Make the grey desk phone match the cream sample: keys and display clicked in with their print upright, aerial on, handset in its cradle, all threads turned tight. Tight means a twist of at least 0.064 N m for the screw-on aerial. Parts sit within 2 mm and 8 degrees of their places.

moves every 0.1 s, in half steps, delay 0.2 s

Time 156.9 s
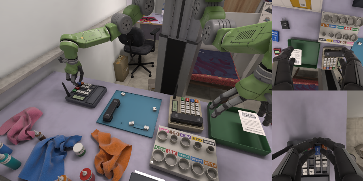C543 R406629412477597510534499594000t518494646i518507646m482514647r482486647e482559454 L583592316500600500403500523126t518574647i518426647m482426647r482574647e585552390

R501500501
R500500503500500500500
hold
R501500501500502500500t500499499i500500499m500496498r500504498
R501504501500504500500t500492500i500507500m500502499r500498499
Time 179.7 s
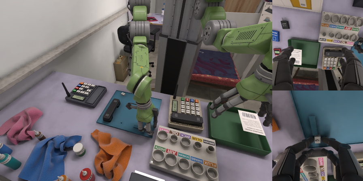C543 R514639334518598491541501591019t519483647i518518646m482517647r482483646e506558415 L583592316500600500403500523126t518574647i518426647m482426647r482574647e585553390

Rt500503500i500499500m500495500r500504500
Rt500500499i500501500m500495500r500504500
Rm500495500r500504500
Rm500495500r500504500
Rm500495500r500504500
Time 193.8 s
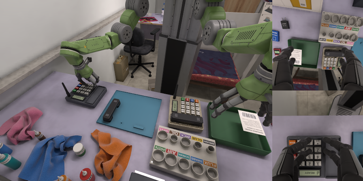C543 R431630408508597524595500469031t519476647i518524647m482524647r482475647e481570447 L583592316500600500403500523126t518574647i518426647m482426647r482574647e585553389

R503500500
R518498498497504489500
R534496496494506480500
R527498498495504485500
R513506501
R503520503499500499500
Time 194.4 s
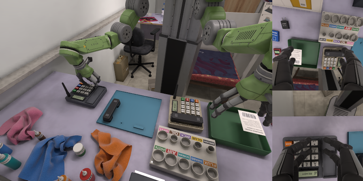C543 R435629407515596522594493467031t519476647i518524647m482524647r482476647e480569447 L583592316500600500403500523126t518574647i518426647m482426647r482574647e585553389

R501530501
R503528503
Rr500496503
Rr500495504
Rr500494505
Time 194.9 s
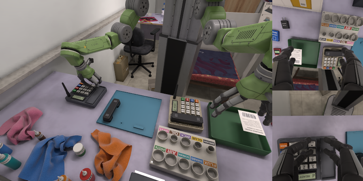C543 R435631407516597520594492466032t519476647i518524647m482524647r482480643e480570447 L583592316500600499403500523126t518574647i518426647m482426647r482574647e585553389

R506514503t500501500i500499500m500499500r500495505
R500482508r500496504
R488446519501494496500r500495505
R459420538496484502500m500499500r500497502
R436416555492476503500r500501500
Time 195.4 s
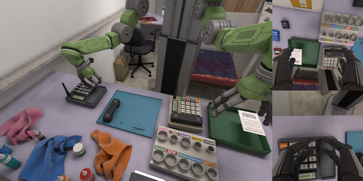C543 R436630408517596521594491466030t519477647i518523647m482524647r482478646e481570448 L583592316500600500403500523126t518574647i518426647m482426647r482574647e585553389

R420424562490472505500
R407430552490472507500
R396440525490472507500e445450494 Le500502497
R394450493489472506500r500500499
R410462450487472507500
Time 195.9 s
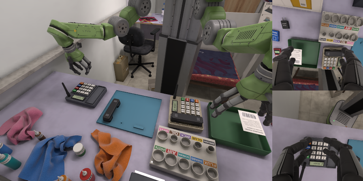C543 R419611419510598516599493485030t519477647i518523647m482523646r482477647e475561452 L583592316500600499403500523126t518574647i518426647m482426647r482574647e585553390

R433478414487472507500
R467494389486472506500
R495510380486472506500
R518536388487474505500
R526560406487480505500
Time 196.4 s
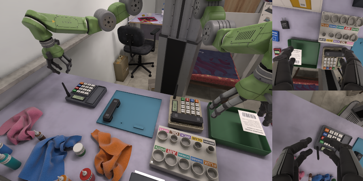C543 R398604405503600508599496510030t519477647i518523647m482523646r482477646e460551442 L583592316500600500403500523126t518574647i518426647m482426647r482574647e585553389

R521590443492488503500
R511610477
R506600497
R504572501
R504538501
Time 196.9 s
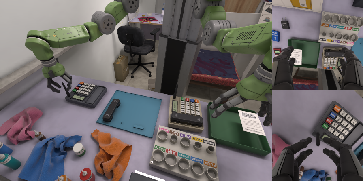C543 R401618386500600502597500525030t519477647i518523647m482523646r482477646e460552434 L583592316500600500403500523126t518574647i518426647m482426647r482574647e585553390

hold
hold
hold
hold
hold
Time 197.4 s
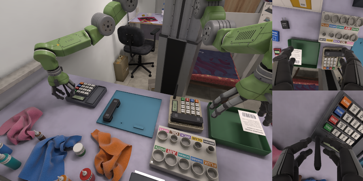C543 R401631385500600501597500525030t519477647i518523647m482523646r482477646e460554434 L583592316500600500403500523126t518574647i518426647m482426647r482574647e585553390

Rt500506500i500495500m500495500r500504500
hold
Rt500506500i500494500m500495500r500504500
Rt500506500i500494500m500495500r500504500
Rt500506500i500494500m500495500r500504500
Rt500503500i500494500m500495500r500504500
